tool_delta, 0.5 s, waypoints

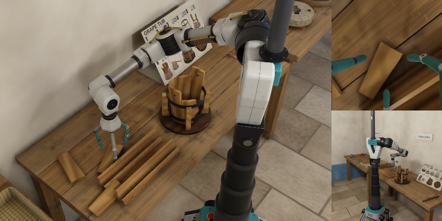R -225 1413 1173, 0 100 0, 95 0 -31, 104, tips 0 -58 199, 50 29 199, -51 29 200. Base. Camera 1459, 0 71 70, 100 0 0

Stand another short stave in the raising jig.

R498501536501500500500t500500500i500500500m500500500 B500501500
